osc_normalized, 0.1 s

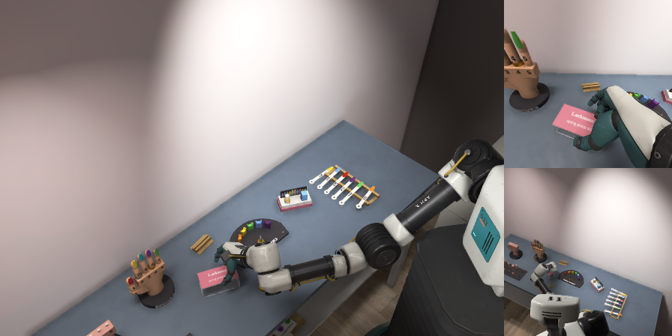R 709 -190 76, 47 10 -88, 20 -98 0, 47, tips 15 4 125, 15 89 126, 6 44 74, -10 40 66, -21 39 60. Base. Camera 663 578 1262, -6 -70 -71, -99 12 -4

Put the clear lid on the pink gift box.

[0.008, 0.002, -0.040, 0.000, 0.000, 0.000, 0.03, 0.000, 0.012, 0.001, 0.000, -0.013, 0.000, 0.000, 0.000, 0.000, 0.000, 0.000, 0.000, 0.000, 0.000, 0.000, 0.000, 0.000, 0.000]
